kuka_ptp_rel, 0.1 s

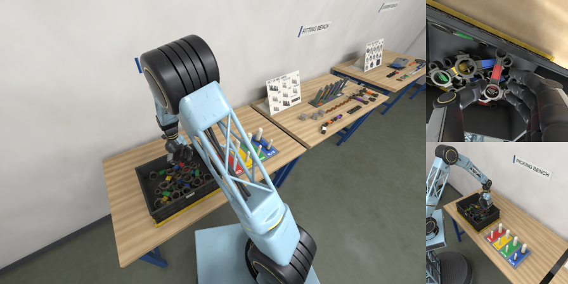R joints -40 37 -13 106 9 45 69, 592 295 920, -11 -8 -99, 67 -74 -1, 44, tips 0 -34 175, 30 33 177, 0 33 178, -30 33 178. Torso joints 519. Base. Camera 19 191 1670, 67 -10 -73, -15 -99 0

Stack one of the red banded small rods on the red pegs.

PTP_REL {A1 1.04, A2 0.61, A3 0.97, A4 -0.11, A5 0.48, A6 -0.36, A7 -1.75}
GRIP(39.0)
SET_thumb({thumb_x 0.0, thumb_y 2.7, thumb_z -0.8})
SET_index({index_x 0.0, index_y 1.3, index_z -0.5})
SET_middle({middle_x 0.0, middle_y 1.1, middle_z -0.5})
SET_ring({ring_x 0.0, ring_y 1.0, ring_z -0.5})
